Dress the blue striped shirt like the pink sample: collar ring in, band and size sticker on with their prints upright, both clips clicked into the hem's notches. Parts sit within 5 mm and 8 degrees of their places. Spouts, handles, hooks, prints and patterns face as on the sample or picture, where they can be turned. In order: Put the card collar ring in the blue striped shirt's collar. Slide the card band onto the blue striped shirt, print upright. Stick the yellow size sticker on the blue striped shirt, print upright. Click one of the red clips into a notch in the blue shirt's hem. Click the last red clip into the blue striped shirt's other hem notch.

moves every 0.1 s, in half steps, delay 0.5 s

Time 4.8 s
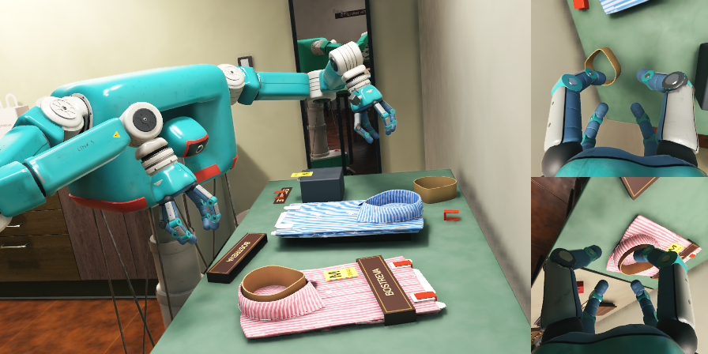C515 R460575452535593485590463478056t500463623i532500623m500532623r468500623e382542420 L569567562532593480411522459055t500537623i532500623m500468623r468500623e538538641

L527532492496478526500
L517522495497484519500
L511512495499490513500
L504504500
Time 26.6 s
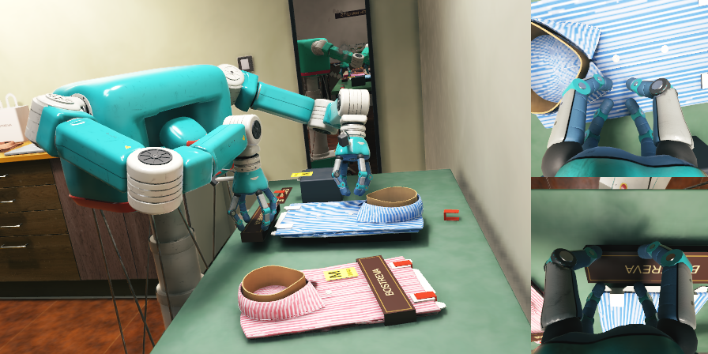C515 R481596511500600499584500555062t500463623i538500623m500538623r462500623e445549450 L541590526485591463410471467028t500520623i521500623m500479623r480500623e537559616

R508494503 L497524503
L496516502
L498510501
L498506501
L498506501
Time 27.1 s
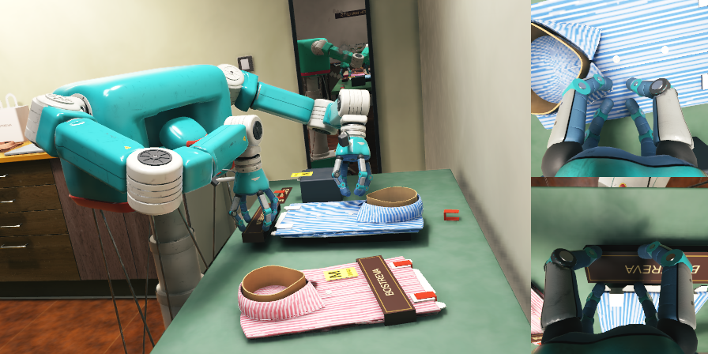C515 R482596512500600500585500553062t500463623i538500623m500538623r462500623e446548450 L540592527485591462410471467028t500520623i521500623m500479623r480500623e536560616

L498508501
L500508500r498500501
hold
Lm500497502r496500502
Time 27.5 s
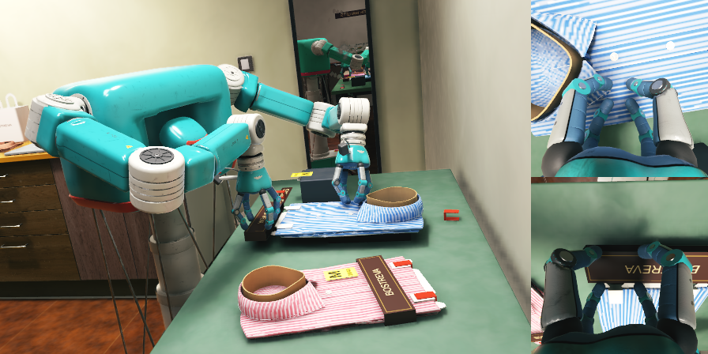C515 R483596512500600500585500553062t500463623i538500623m500538623r462500623e446548450 L540596527485591462410471467027t500520623i521500623m500480623r480500623e536561617

hold
Lr495500502
R504496500 Lm500496503
R508496499 Lm500495503r494500503
R512498497498500501500
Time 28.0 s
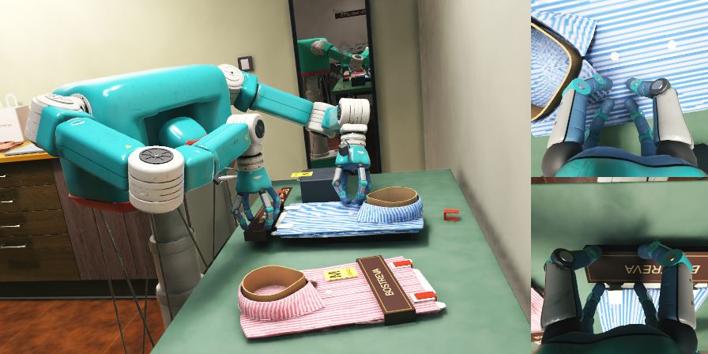C515 R483596512500600500585500553062t500463623i538500623m500538623r462500623e446548450 L540596527485591462410472467026t500520623i521500623m500481622r482500622e536561617

R512498497 L498508501m500494503r493500503
R510498498
R510498498 Lm500493503
R512498497 Lr492500503
R512498497 Lm500492503
R512498497 Lr491500503
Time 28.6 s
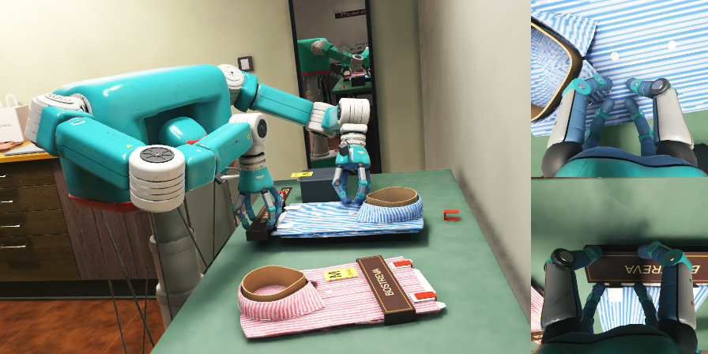C515 R485596511500600499585501553062t500463623i538500623m500538623r462500623e447548451 L540596527485591462410472467025t500520623i521500623m500482622r481500622e536561617

R511496500 Lm500491503r491500504
R511496500 Lr490500504
R512498497 Lm500490503
Lr489500504
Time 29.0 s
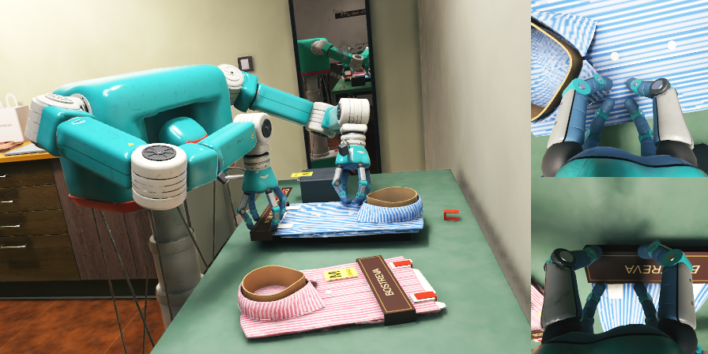C515 R487596511500600499585501553062t500463623i538500623m500538623r462500623e447547452 L540596527485591462410472467025t500520623i521500623m500482622r481500622e536561617

Lm500489503
Lr488500504
hold
R503498501 Lm500489504r488500504
